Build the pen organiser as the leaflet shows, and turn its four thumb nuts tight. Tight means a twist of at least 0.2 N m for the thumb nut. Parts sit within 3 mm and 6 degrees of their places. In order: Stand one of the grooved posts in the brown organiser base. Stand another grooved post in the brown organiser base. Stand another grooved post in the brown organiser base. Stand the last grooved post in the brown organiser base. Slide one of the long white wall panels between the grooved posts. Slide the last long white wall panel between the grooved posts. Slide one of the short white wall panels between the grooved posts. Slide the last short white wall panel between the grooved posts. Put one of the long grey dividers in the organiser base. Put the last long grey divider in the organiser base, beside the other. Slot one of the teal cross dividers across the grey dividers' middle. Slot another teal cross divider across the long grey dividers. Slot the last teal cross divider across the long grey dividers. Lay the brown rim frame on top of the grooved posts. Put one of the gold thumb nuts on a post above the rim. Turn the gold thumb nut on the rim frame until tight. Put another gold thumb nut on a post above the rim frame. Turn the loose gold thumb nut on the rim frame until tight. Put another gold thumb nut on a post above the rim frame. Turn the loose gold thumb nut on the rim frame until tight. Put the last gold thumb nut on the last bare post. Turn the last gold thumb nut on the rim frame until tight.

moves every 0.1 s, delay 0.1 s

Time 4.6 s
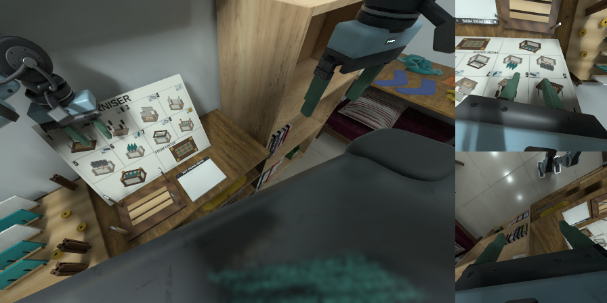C553 R549546317500600499409499459110e620496288 L404582324500600501412500453046e378540253 E476553

L459510466499497500500
L459510466500497500500
L459510467500498500500
L459511467499498500500
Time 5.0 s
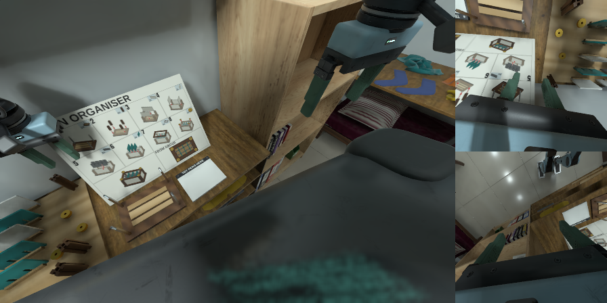C553 R549546317500600499409499459110e620496288 L386586309500600501414500450046e367543235 E476553

L459510467499498500500
L459510467500498500500
L459510467500497500500
L459511467
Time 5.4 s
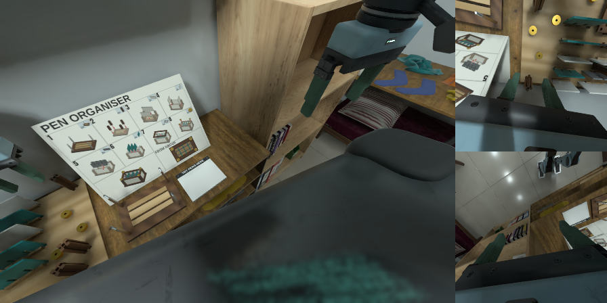C553 R549546317500600499409499459110e620496288 L367591295500600500415500447046e362544218 E476553

L459511467500498500500
L459510467500497500500
L460510466
L460510467500498500500
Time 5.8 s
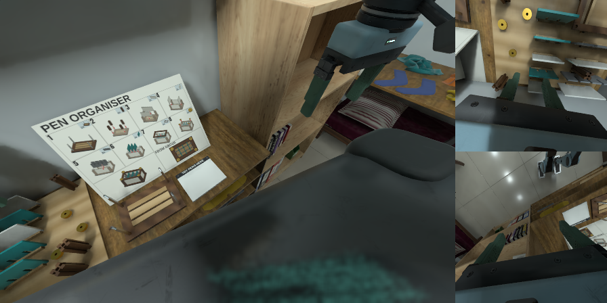C553 R549546317500600499409499459110e620496288 L349596280500600500417500444046e360545204 E476553

L459510467500497500500
L459510467e501496482
L462510469499498501500
L466508472500498501500
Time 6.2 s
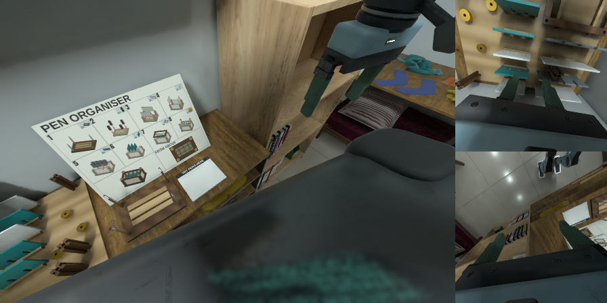C553 R549546317500600499409499459110e620496288 L331600265501600500419501442046e361544194 E476553

L475507480500498500500
L485504488
L493502495
hold
